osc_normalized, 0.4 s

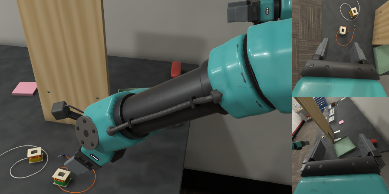R 510 -261 325, 98 3 -18, 0 -98 -18, 94. L 768 198 153, 66 -9 -74, -3 -99 10, 62. Camera 524 600 607, 22 -79 -57, -96 -26 0

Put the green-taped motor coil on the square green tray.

[-0.103, -0.004, 0.107, 0.000, 0.000, 0.000, -1.00, 0.306, -0.159, -0.253, 0.130, 0.168, 0.020, -0.32]
